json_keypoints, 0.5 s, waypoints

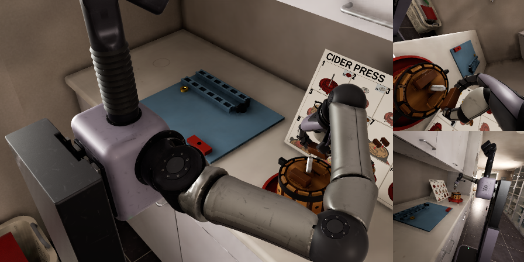R 421 -197 202, 27 -13 -95, 2 99 -13, 45, tips 12 10 104, 20 68 105, 6 69 105, -9 36 47. Base. Camera -233 -623 868, 46 63 -63, 77 -63 -7
{"arm": {"points": [387.8, -181.2, 316.0, 420.1, -229.3, 206.0, 421.5, -164.5, 197.5], "thumb": [12.2, 10.2, 104.3], "index": [20.5, 67.9, 105.1], "middle": [6.2, 68.5, 105.1], "ring": [-8.8, 35.9, 46.6]}, "base": [0.0, 0.0, 0.000]}

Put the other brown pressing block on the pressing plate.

{"arm": {"points": [387.0, -181.9, 288.3, 419.5, -222.7, 177.3, 420.5, -172.6, 170.7], "thumb": [14.3, 22.2, 103.3], "index": [18.5, 61.9, 105.1], "middle": [5.5, 63.3, 104.1], "ring": [-8.8, 36.0, 46.5]}, "base": [0.0, 0.1, 0.000]}
